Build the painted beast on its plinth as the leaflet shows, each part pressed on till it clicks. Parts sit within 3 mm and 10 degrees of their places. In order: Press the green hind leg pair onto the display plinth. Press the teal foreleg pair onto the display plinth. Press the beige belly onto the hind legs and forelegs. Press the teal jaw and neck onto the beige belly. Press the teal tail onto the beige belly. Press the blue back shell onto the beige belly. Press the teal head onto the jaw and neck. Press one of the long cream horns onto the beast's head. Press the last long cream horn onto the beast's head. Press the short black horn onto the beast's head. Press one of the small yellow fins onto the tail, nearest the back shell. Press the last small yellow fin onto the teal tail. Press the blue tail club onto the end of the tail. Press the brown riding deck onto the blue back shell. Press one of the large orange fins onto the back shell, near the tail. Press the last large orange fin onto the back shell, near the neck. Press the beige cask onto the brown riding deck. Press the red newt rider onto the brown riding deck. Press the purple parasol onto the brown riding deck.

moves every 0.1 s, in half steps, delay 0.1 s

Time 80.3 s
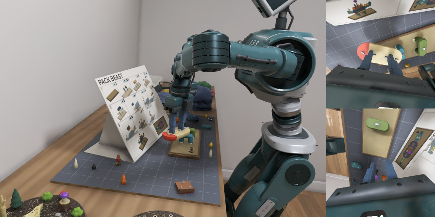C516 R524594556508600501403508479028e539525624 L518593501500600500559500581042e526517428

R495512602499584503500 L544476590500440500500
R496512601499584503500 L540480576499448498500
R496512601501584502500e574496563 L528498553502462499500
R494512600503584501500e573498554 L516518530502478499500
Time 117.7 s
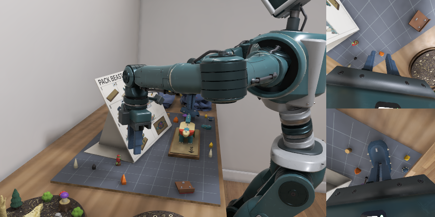C516 R537602605500600501587500550008e606528628 L483592447501600500547500412030e527525387

R499432480500484500500
R495454460500464500500e484474495
R492478437500444500500
R490490415500428500500
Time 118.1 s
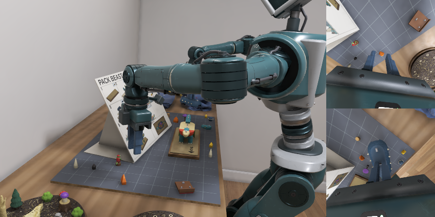C516 R537589599499600501575500566008e606522628 L483592447501600500547500412030e527526387

R488494403500418500500
R486498399500414500500
R486498399500412500500
R488496398500412500500
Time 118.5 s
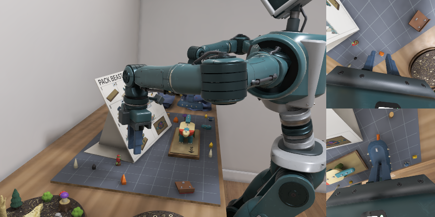C516 R534588577499600500521500598008e594522624 L483592447501600500547500412030e527526387

R486496399500414500500e426492457
R486496399499414498500e425492451
R487496401499414498500e430494448
R488496398500412500500
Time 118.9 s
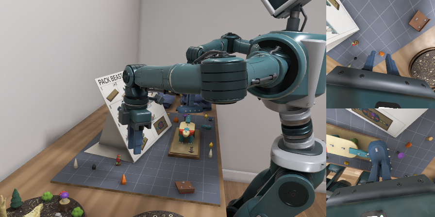C516 R531587554499600500456500590008e578521615 L483592447501600500547500412030e527526387

R487496401500414500500
R487494401499414498500
R487496405497420499500
R489498422498434501500
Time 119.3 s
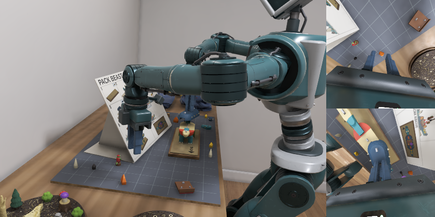C516 R528586532500600499410501544008e563521601 L483592447501600500547500412030e528526387

R491500444500450500500
R494506467500470500500
R498514488498488501500
R499512498
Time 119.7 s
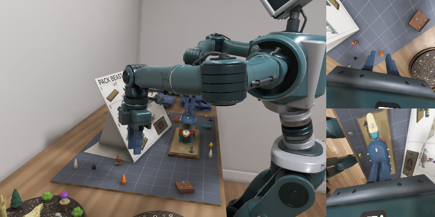C516 R527587521500600499401501513008e556522590 L483592447501600500547500412030e528526387

R500506500
hold
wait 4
R499502503
R499506503
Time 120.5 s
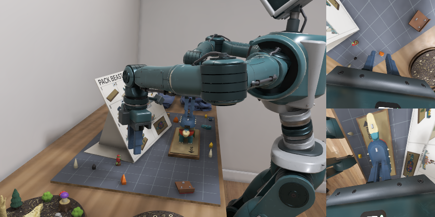C516 R527588521500600498401500513008e556523590 L483592447501600500547500412030e528526387

R501512502501502502500
R500516500
R500514500500500500500
R500510500
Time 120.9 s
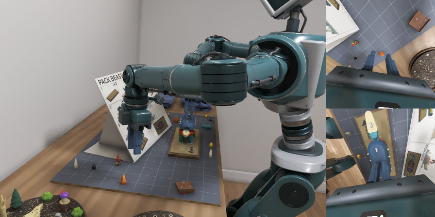C516 R527590521499600499401499514008e556524590 L483592447501600500547500412030e528526387

R498510501
R499512503
hold
hold
